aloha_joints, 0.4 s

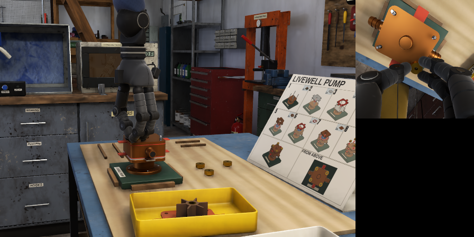R joints 123 19 -118 132 -58 13 -87, 527 -10 135, 0 0 -100, 28 -96 0, 12, tips 0 -18 176, 15 16 177, -15 17 177. Torso joints 656. Base. Camera 152 -927 331, 47 87 -16, 88 -47 1
[2.153, 0.328, -2.056, 2.299, -1.009, 0.231, -1.522, 0.08, 0.000, -0.018, 0.176, 0.015, 0.016, 0.177, -0.015, 0.017, 0.177, 0.656, 0.000, 0.000, 0.000]

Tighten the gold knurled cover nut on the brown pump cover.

[2.130, 0.338, -2.032, 2.299, -1.042, 0.221, -0.744, 0.00, 0.000, -0.011, 0.174, 0.015, 0.013, 0.176, -0.015, 0.013, 0.176, 0.657, 0.000, 0.000, 0.000]
